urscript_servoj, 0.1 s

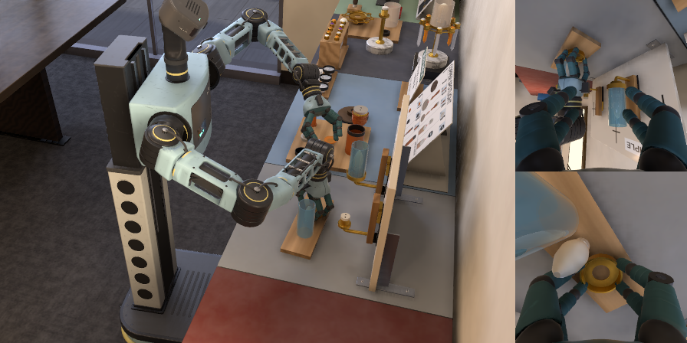R joints 72 22 -85 90 73 -88 -68, 465 -42 788, 0 1 -100, -72 70 0, 39, tips 20 -28 130, 19 27 130, -19 28 131, -19 -27 130. L joints 113 72 -120 125 -71 27 68, 473 120 950, 40 -71 -58, 87 49 0, 65, tips 19 41 131, 19 -41 131, -19 -41 131, -19 40 131. Torso joints 618. Base. Camera 526 -1338 1950, -14 77 -62, 98 18 0
servoj([1.2554, 0.3912, -1.4807, 1.5786, 1.2797, -1.5333, -1.1890]) # right
rq_move(166) # right
set_thumb([0.020, -0.028, 0.130]) # right
set_index([0.019, 0.027, 0.130]) # right
set_middle([-0.019, 0.028, 0.131]) # right
set_ring([-0.019, -0.027, 0.130]) # right
servoj([1.9777, 1.2622, -2.1030, 2.1871, -1.2421, 0.4640, 1.1875]) # left
rq_move(106) # left
set_thumb([0.019, 0.041, 0.131]) # left
set_index([0.019, -0.041, 0.131]) # left
set_middle([-0.019, -0.041, 0.131]) # left
set_ring([-0.019, 0.040, 0.131]) # left
set_torso([0.618])
set_base([0.000, 0.000, 0.0000])

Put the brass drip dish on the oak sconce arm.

servoj([1.2638, 0.3900, -1.4747, 1.5829, 1.2880, -1.5457, -1.1871]) # right
rq_move(203) # right
set_thumb([0.018, -0.003, 0.122]) # right
set_index([0.019, -0.010, 0.114]) # right
set_middle([-0.019, -0.010, 0.113]) # right
set_ring([-0.019, 0.010, 0.113]) # right
rq_move(105) # left
set_thumb([0.019, 0.040, 0.130]) # left
set_base([0.000, 0.000, -0.0001])
